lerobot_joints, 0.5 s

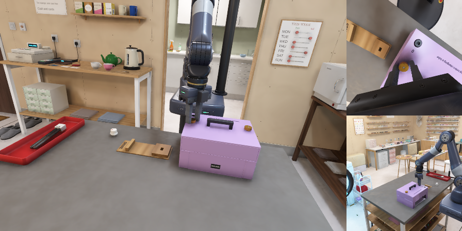R joints -6 30 101 0 49 138, 448 44 1009, -1 0 -100, -75 66 0, 32. Torso joints 591. Base. Camera 1094 84 1290, -91 -16 -39, -20 98 6
{"j1.pos": -6.4, "j2.pos": 30.2, "j3.pos": 100.7, "j4.pos": -0.1, "j5.pos": 49.5, "j6.pos": 137.8, "grip.pos": 29, "t1.pos": 590.7, "forward.pos": 0.0, "left.pos": 0.0, "turn_left.pos": 0.0}

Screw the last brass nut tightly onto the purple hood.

{"j1.pos": -6.2, "j2.pos": 30.2, "j3.pos": 100.8, "j4.pos": 0.0, "j5.pos": 49.3, "j6.pos": 70.1, "grip.pos": 29, "t1.pos": 590.7, "forward.pos": 0.0, "left.pos": 0.0, "turn_left.pos": 0.0}
